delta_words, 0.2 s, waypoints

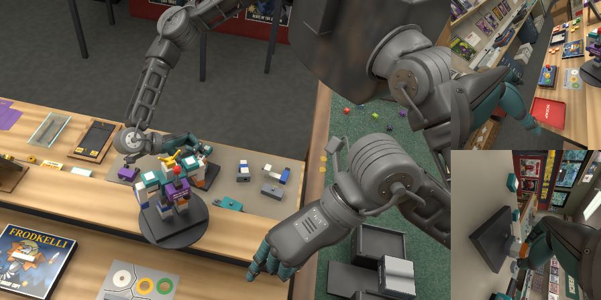R -26 911 755, 79 51 -34, 39 0 92, 24, tips 15 19 124, 15 74 125, 6 43 73, -10 40 65. L 123 581 283, 0 100 0, 89 0 46, 72, tips 15 12 123, 15 -105 124, 6 -43 75, -10 -40 67. Base. Camera 979, 4 75 66, 100 -6 0

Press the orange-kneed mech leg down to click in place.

R up 9 close 1t500500500i500501500m500500501r500500500 L right 0t500500500i500500500m500500499r500500500
